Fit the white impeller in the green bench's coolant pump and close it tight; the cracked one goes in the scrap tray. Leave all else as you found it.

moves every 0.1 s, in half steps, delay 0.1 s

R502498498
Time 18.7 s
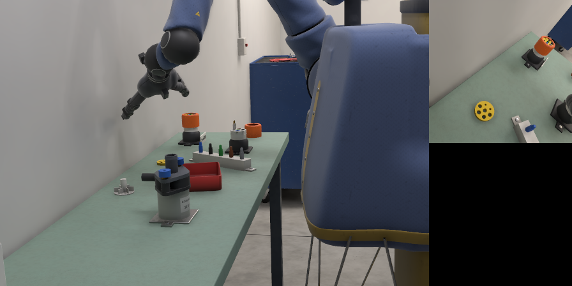C512 R459555686485549586588467535152t500408677i515590678m485590678e514421656

B495498500
B483494500
B468488500
R511492498 B459485500
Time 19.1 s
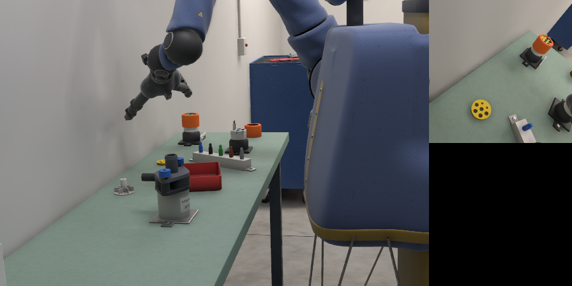C512 R462555687485550586587466535152t500408677i515590678m485590678e517421658

B458484501
B466487500
B480492500
hold
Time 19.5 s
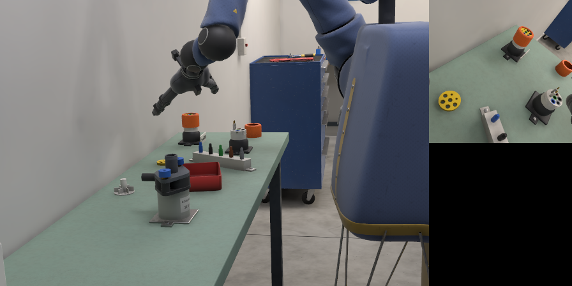C512 R481554692484550585588467535152t500408677i515590678m485590678e534421662

hold
hold
hold
R509494498t500501500i500499500m500499500
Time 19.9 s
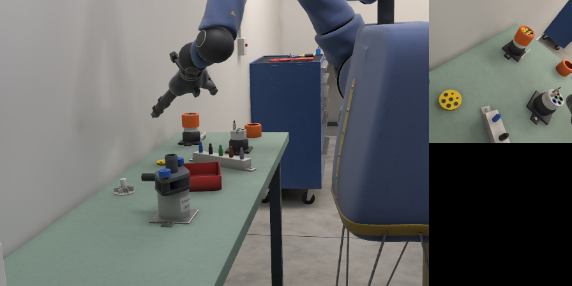C512 R479555692485550586587466535152t500408677i515590678m485590678e535422662

R503496488499502504500t500509500i500491500m500491500e503500486
R499498477497504505500t500512500i500488500m500488500e515496468
R500496461496506509500t500511499i500489499m500489499e527492453
R503492447493508515500t500508499i500490499m500490499e523494460
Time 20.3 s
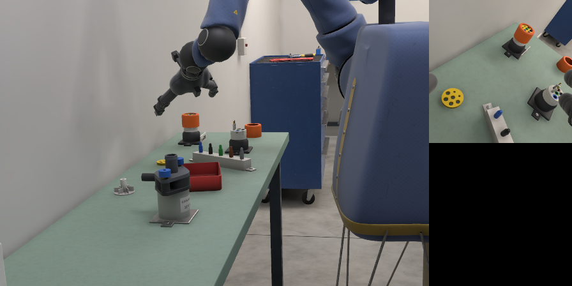C512 R480555688485550585590471533135t500420677i515578678m485578678e539420656

R503492431489512520500t500506500i500489500m500489500e516498473
R501490418487516524500t500506500i500488500m500488500e511500478
R499492410484520525500t500506500i500488500m500488500e508502475
R501490404484520527500t500507500i500488500m500488500
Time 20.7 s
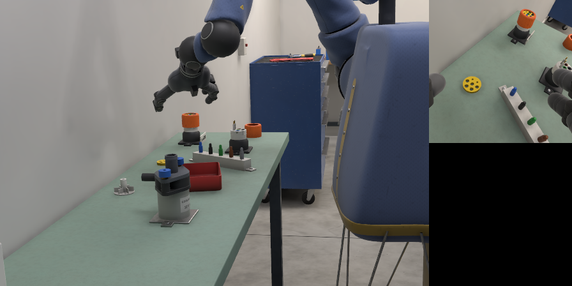C512 R480553672485556582596489525113t500428677i515564678m485564678e542420650

R501490402486520528500t500508500i500488500m500488500
R503490402486522526500t500509500i500488500m500488500
R501492402484522525500t500509500i500488500m500488500e500508471
R501492402484522525500t500509500i500488500m500488500e487512485
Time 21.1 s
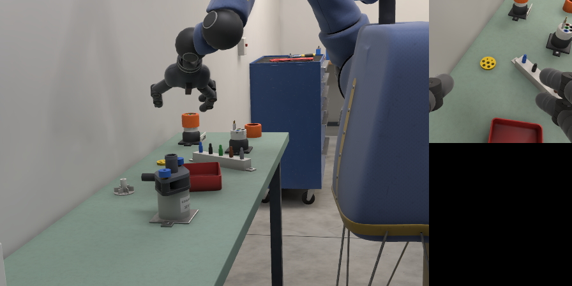C512 R480552651486561578599510510088t500439677i515549678m485549678e543421644

R502492406483522523500t500509500i500488500m500488500e478512499
R502496415479522520500t500510500i500488500m500488500e483508502
R501498422478520518500t500511500i500488500m500488500e500500502
R502500427474518515500t500512500i500489500m500489500e495498515
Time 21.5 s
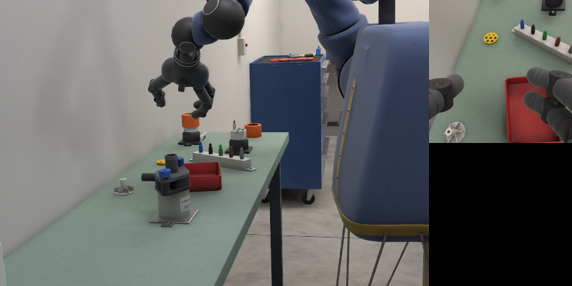C512 R480552632488570571596525492061t500451677i515535678m485535678e541422643

R502504433471518512500t500512500i500495500m500495500
R501506441469518510500t500512500i500496500m500496500
R500508445467518509500t500512500
R500508445466518507500t500504499i500495499m500495499
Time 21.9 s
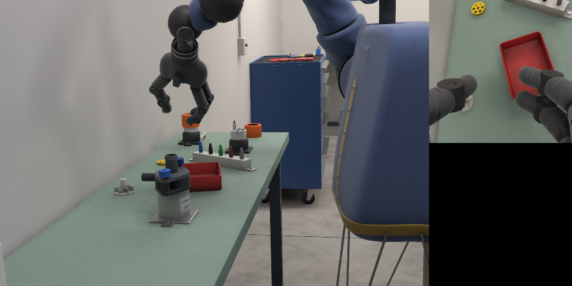C512 R480553619490582556592529473040t500466677i515528678m485528678e536423653

R500508443466518505500t500514495i500487496m500487496
R500508443468520505500t500503500i500499500m500499500e454518570
R502508443469520503500t500511498i500494499m500494499e454522570
R502510443467520503500t500497502i500507502m500507502e449530573
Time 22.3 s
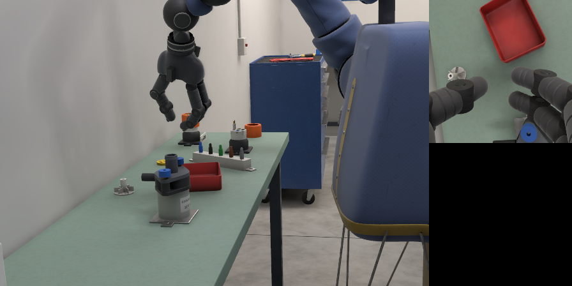C512 R480555608493592540586526457026t500474675i515522677m485522677e529425664

R500510443467520501500
R500510443467520501500t500495502
R502510445469520499500
R501510449472520498500
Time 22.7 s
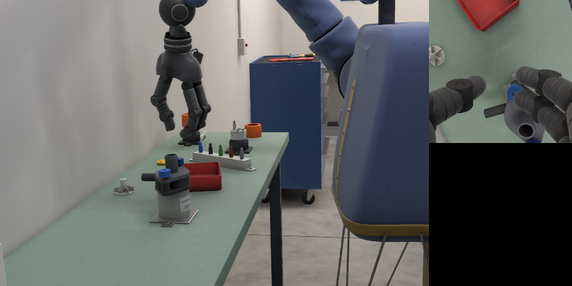C512 R481558594497599516577513438033t500471677i515527678m485527678e516434680

R502508455474518498500
R502506464480514498500
R501504476486508499500e478522528
R502502482490504498500e486514517
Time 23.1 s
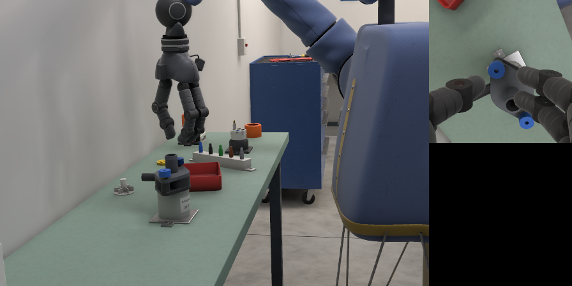C512 R481560587499600503571503429033t500471677i515527678m485527678e509439687

R502500490494502499500
hold
hold
hold
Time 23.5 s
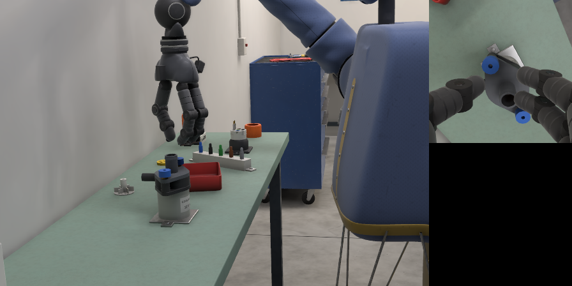C512 R480560585500600500570500428033t500471677i515527678m485527678e508441689

hold
hold
R503498497
hold
R503498497
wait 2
R501504506
R497512516
R495528521
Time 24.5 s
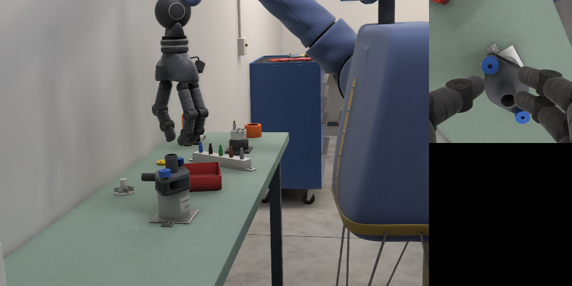C512 R481561585500600500570500428033t500471677i515527678m485527678e507441689

R495540521
R497544512
R500540502
R503530497
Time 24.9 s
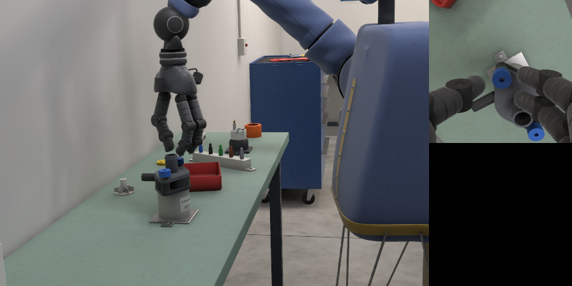C512 R479568590500600500570500428033t500471677i515527678m485527678e504445693

R503516497e493506494
R502506498
hold
hold
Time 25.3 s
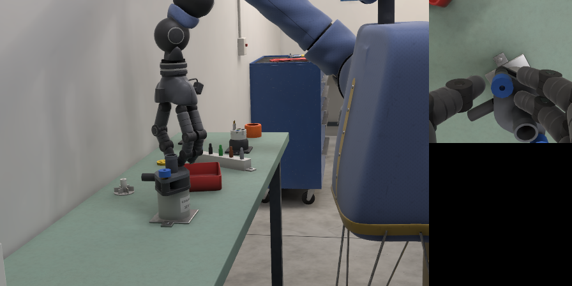C512 R479573590500600500570500428033t500471677i515527678m485527678e502447692

hold
Rt500505500i500495500m500495500
hold
Rt500505500i500495500m500495500
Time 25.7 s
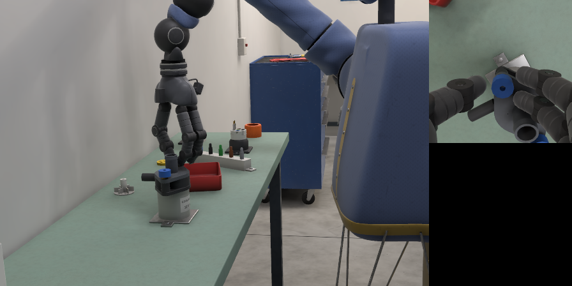C512 R479573590500600500570500428026t500475677i515524678m485524678e502447692

Rt500505500i500495500m500495500
Rt500505500i500495500m500495500
Rt500505500i500495500m500495500
Rt500500499i500495500m500501500
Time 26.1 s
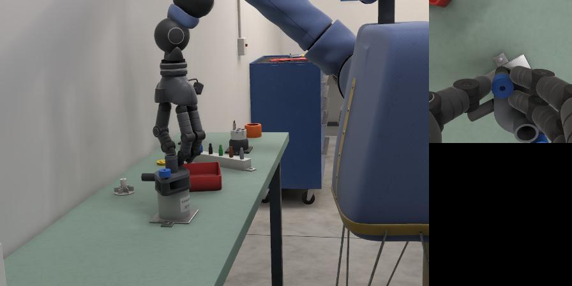C512 R479573590500600500570500428017t500479677i515518678m485520678e502447692

Rt500500499i500495500
Ri500495500
Rt500511496i500494497m500491497
Rt500519493i500489495m500485495
Rt500517494i500490495m500487496
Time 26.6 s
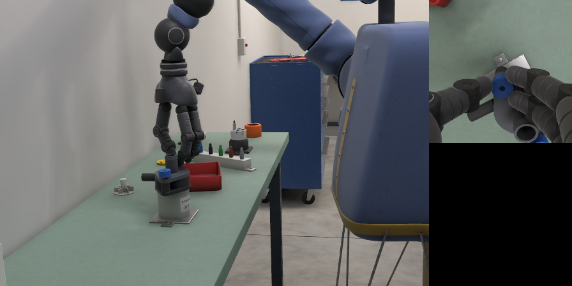C512 R479573590500600500570500428014t500480676i515515678m485519678e502447692

Rt500518493i500488495m500486495
R501498496t500520491i500486494m500483494
R499498496500482500500
R499498496502450500500t500521490i500485493m500482493
R499498494502426500500t500524489i500482492m500480492e517482487
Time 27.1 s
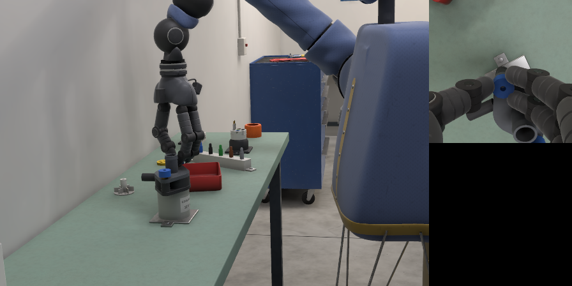C512 R479573590500600500576500435012t500482676i515514677m485519678e502447692

R499498494500418502500t500526487i500480491m500478491
R499498494500416502500t500528486m500477491
R499498494500416500500i500480491e520478484
R502498492502418500500
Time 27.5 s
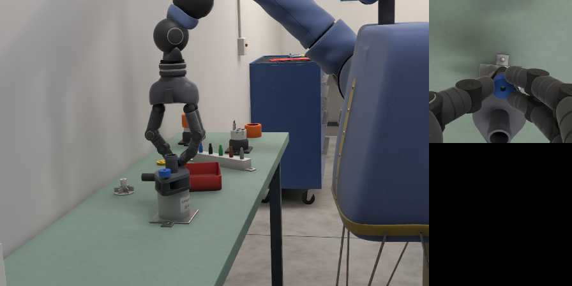C512 R479573590500600500599500488011t500482676i515514677m485518678e506443689

R504498493502418502500
R504498493500434502500
R503498495500466500500
hold
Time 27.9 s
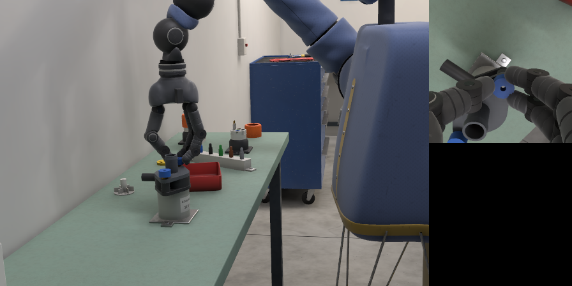C512 R478573589499600500592500539011t500482676i515514677m485518678e510438686

hold
Rt500521490i500485493m500482493
Rt500507497i500495498m500494498
Rt500499500i500501500m500501500
Rt500498500i500502500m500502500
R503498495t500497500i500503500m500503500
Rt500497500i500504500m500504500
Rt500492500i500511500m500507500
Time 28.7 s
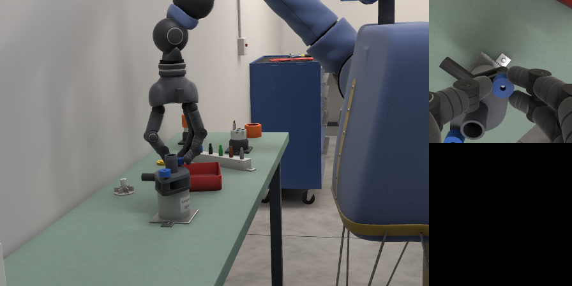C512 R478573589500600500592500539019t500478676i515517678m485522678e510438686

Rt500494500i500512500m500505500
hold
Ri500502500
hold
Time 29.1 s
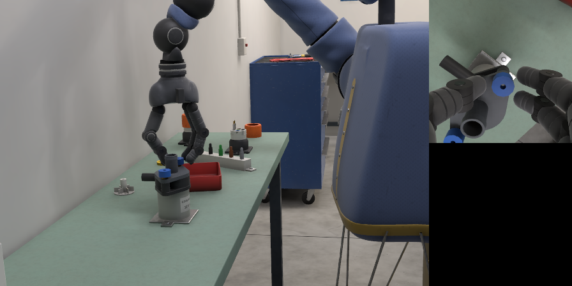C512 R479573589500600500592500539033t500472676i515529678m485527678e510438686

hold
R502498498500504500500
R502498498500532500500e490508506
R502498500500564500500
R502498500500580500500e478522516
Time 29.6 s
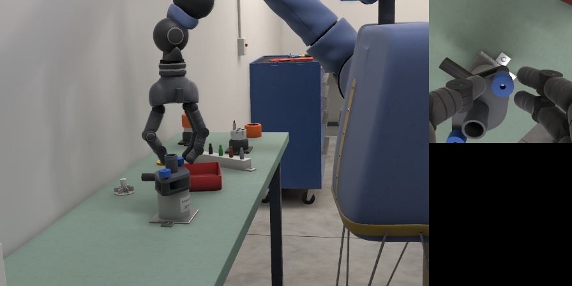C512 R479573589500600500595500531033t500472676i515528677m485527678e510439686

R502500500500576500500
R511500496500548500500
R522502493500518500500
R523500480
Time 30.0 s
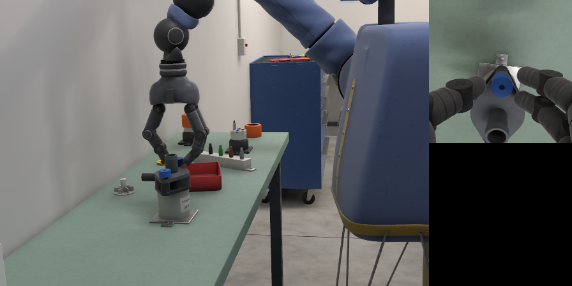C512 R479573589500600500598500482033t500472676i515527677m485527678e506443689

R519500469e497498475
R522500464t500503500e498498471
R529500470t500506500e499500477
R536500485t500508499e499502494
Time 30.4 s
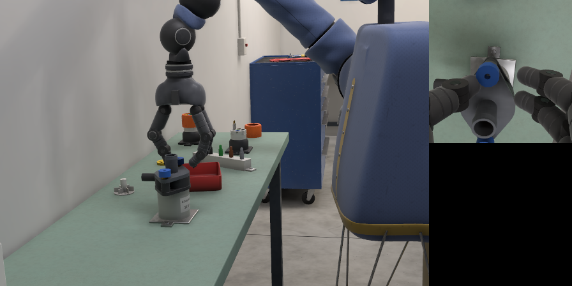C512 R483573584499600500598501480039t500466677i515527677m485527678e506442685

R540498505t500509498e500500510
R534498522t500508498e501498523
R523498534e503498531
R510500537e502502535
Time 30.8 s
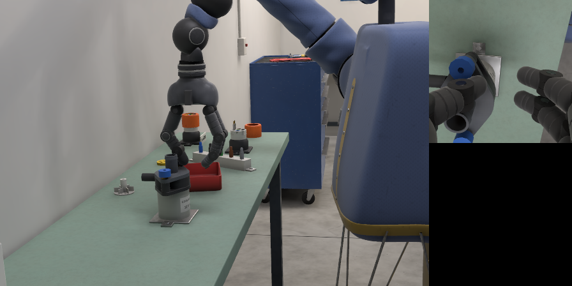C512 R490573584499600500598501481029t500475676i515527677m485527678e507442685

R500500537t500497501e501504535
R487500532t500496501e499504531
R476500523t500495501e497504522
R470500506t500494502e495506503
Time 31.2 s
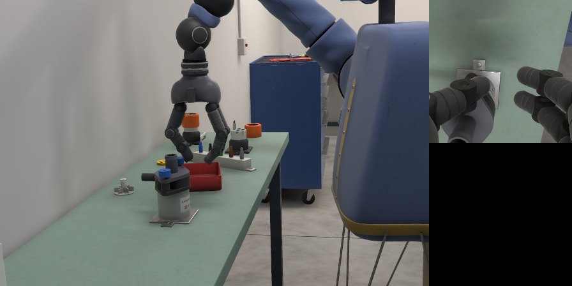C512 R489573592499600500598501481027t500477675i515527677m485527678e507442693

R468498489t500492502e492506488
R475498474t500492502e491506477
R484498462t500493502e490506471
R495500458t500499500e491506467
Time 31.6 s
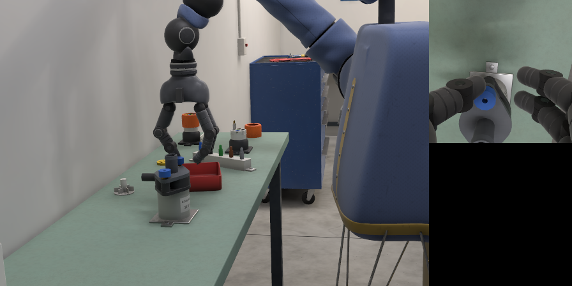C512 R484573592500600500598500480036t500469677i515527677m485527678e507442691

R502498462t500503499e494504472
R514498466t500506499e495504476
R524498473t500507499e496502481
R534498487t500509498e499500494
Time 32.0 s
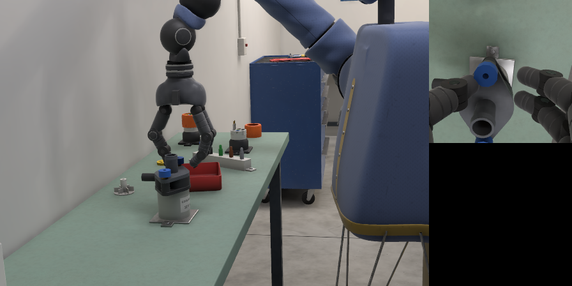C512 R484573584500600500598501480040t500465678i515527677m485527678e506443684

R538498502t500510498e502498509
R537498520t500511498e504498521
R527498535t500510498e503498531
R513498542e502502537
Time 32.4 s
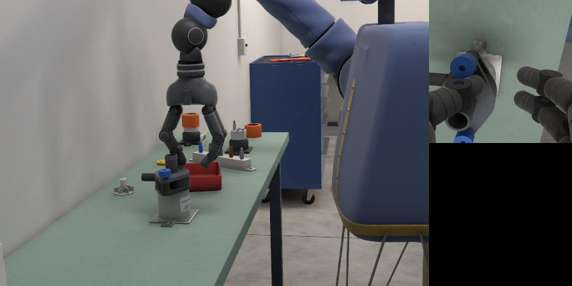C512 R490573584499600500598501482029t500476676i515527677m485527678e507441687

R500500537t500499500e501504535
R487500530t500497500e500504529
R477498522t500496501e498504520
R471498504t500494501e495506503
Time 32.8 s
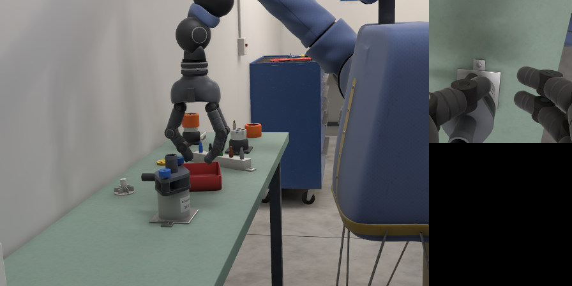C512 R489573592499600500598500481027t500478675i515527677m485527678e507442693

R468498489t500493502e492506488
R475498474t500492502e491506477
R486498462t500493502e490506471
R497500458e491506467
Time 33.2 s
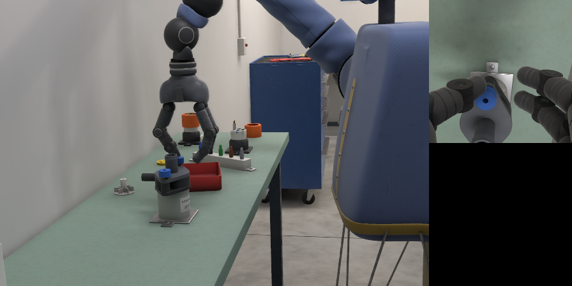C512 R483573591500600500598500480037t500468677i515527677m485527678e506442690

R502498462t500503500e494504470
R514498466t500506499e495502474
R525498471t500507499e496502479
R534498485t500509498e499500494
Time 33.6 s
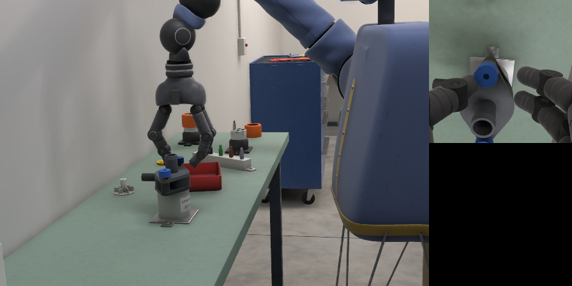C512 R483573584500600500598500480040t500465678i515527677m485527678e506443685

R541498501t500510498e502498509
R537498518t500511498e504498521
R527498535t500510498e503500531
R513498542e502502537
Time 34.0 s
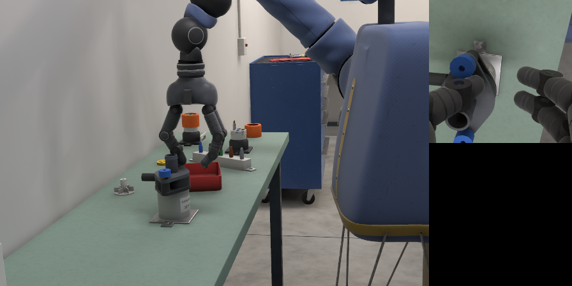C512 R490573584499600500598501482029t500476676i515527677m485527678e507441687

R500500537t500499500e501502535
R487500530t500497500e500504529
R477498522t500495501e498504520
R470498506t500494502e495506505
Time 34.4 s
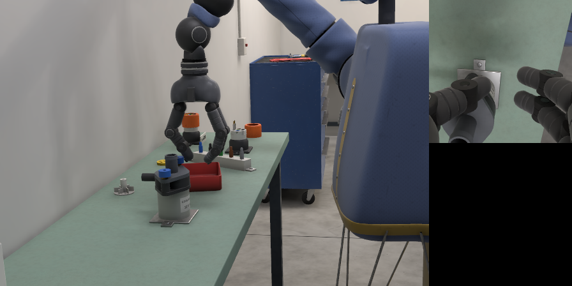C512 R490573592499600500598501481026t500479675i515527677m485527678e507442692

R470498487t500493502e492506488
R477498474t500492502e491506476
R486498462t500493502e490504469
R493500456t500498500e491506467
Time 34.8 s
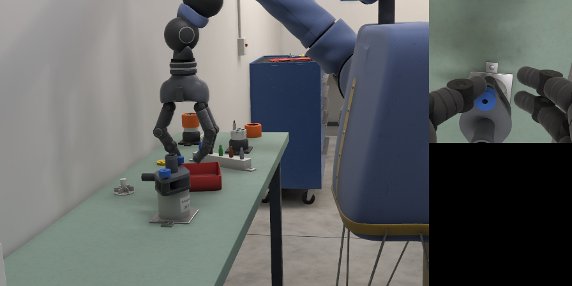C512 R484573592500600500598500480035t500470677i515527677m485527678e507442692

R498498461t500503499e492506472
R503498476t500506499e495504485
Rt500506499
Rt500506499
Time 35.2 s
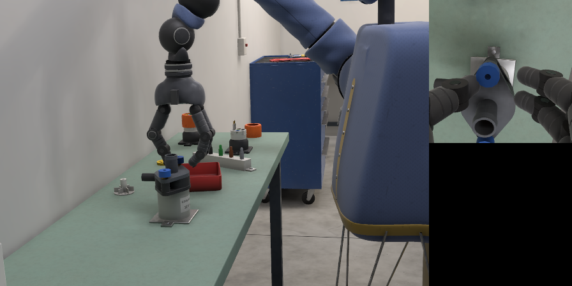C512 R482573585500600500598500480038t500466677i515527677m485527678e505443685

Rt500507499
R506498493t500508498
R515498479t500508498
R525498469t500508498
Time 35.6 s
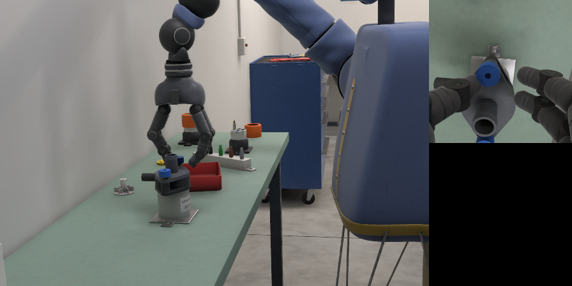C512 R482573584500600500598500481037t500468677i515527677m485527678e505443684

R537498481t500508498
R542496505t500506499
R531498525t500498501
R519498533t500496501e505496534
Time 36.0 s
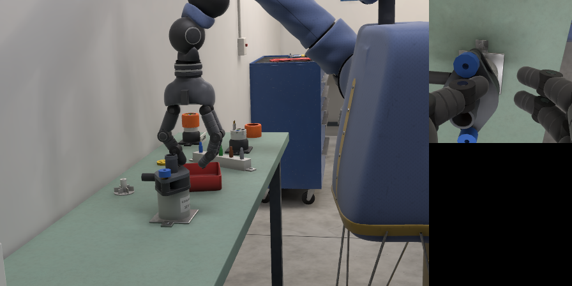C512 R488573582499600500598501481029t500476675i515527677m485527678e506442684

R510500537t500494501e506496536
R504500538t500492502e504500538
R489500539t500491502e500504537
R474500533t500492502e499506531
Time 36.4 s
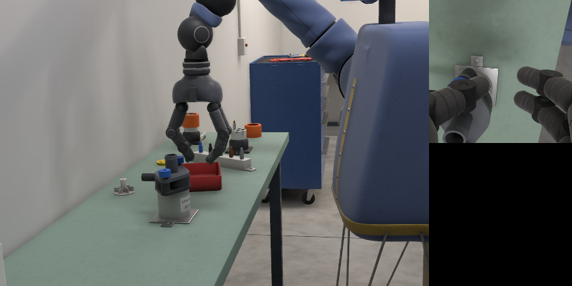C512 R491573591499600500598501481031t500474676i515527677m485527678e508441693

R465500509e494506507
R467498483t500501500e490508481
R481498465e489504467
R494498462t500503499e493504468
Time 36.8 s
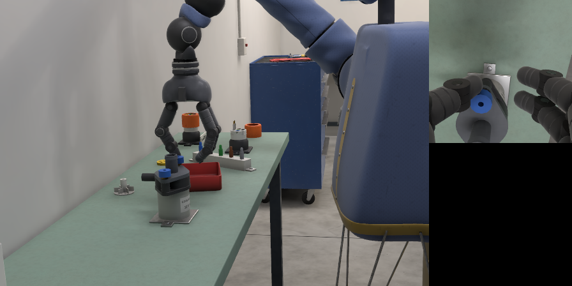C512 R484573592500600500598500481037t500468677i515527677m485527678e506442691

R498498461t500505499e493504468
R498498461t500509498
R509498457t500512498
R523500460t500512498
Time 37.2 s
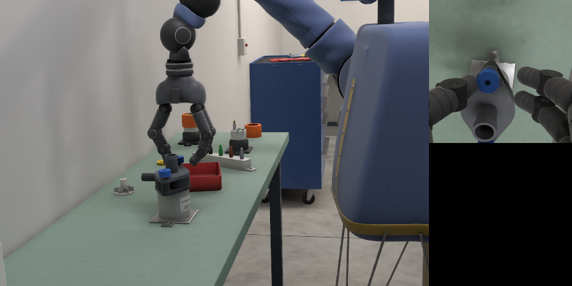C512 R482573585500600500598500480039t500466678i515527677m485527678e505443684

R537498481t500511498
R541498507t500504499
R531498527t500497500
R517498534t500495501e507498534
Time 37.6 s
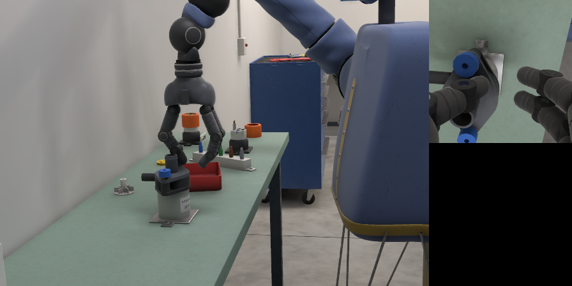C512 R489573582499600500598501481028t500477676i515527677m485527678e506443684

R510498537t500494501e506496536
R504500538t500492502e504500538
R489502539t500491502e500504537
R474500533t500492502e499506531
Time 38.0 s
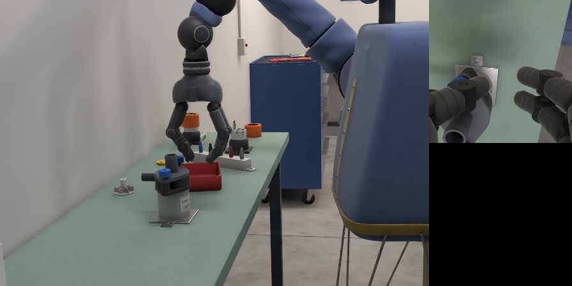C512 R491573591499600500598501481030t500474676i515527677m485527678e507442693

R465498509t500493502e494506507
R467498483t500500501e490508481
R481498467t500503500e490506469
R494498464t500504499e492504470
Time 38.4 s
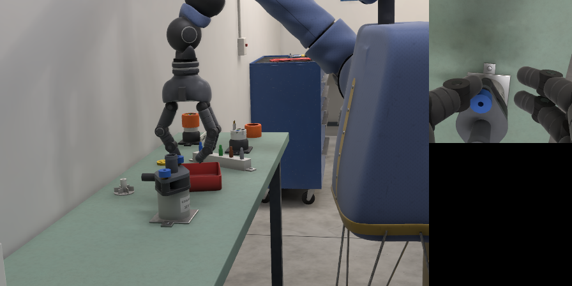C512 R484573592500600500598500481037t500468678i515527677m485527678e506443691

R498498461t500506498e493504468
R499498459t500509498e491506467
R509500459t500511497e493506468
R523500462t500511497e494504472
